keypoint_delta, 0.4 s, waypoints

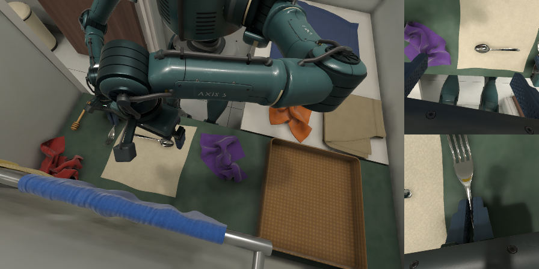R -338 733 330, -6 92 -38, -99 0 16, 7. L -86 403 155, 0 100 0, -91 0 41, 110. Base. Camera 1530, 4 93 36, 100 -5 0

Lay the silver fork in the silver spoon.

R504459498499499501512499497 B500500500
